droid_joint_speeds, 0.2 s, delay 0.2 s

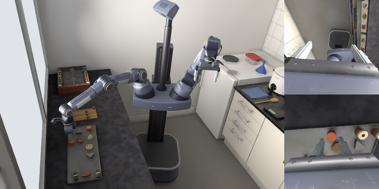R joints 35 66 -29 28 13 74 28, 525 -630 74, 0 0 -100, -96 -27 0, 40. L joints -19 15 3 60 -21 111 15, 428 208 517, 0 0 -100, 0 -100 0, 110. Torso joints 563. Base. Camera 1723 -180 1248, -83 1 -56, -2 100 5

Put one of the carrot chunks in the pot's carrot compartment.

[0.03, 0.10, 0.02, 0.00, 0.01, -0.11, 0.00, 0.63, 0.00, 0.00, 0.00, 0.00, 0.00, 0.00, 0.00, 0.00, 0.000, 0.000, 0.000, 0.00]
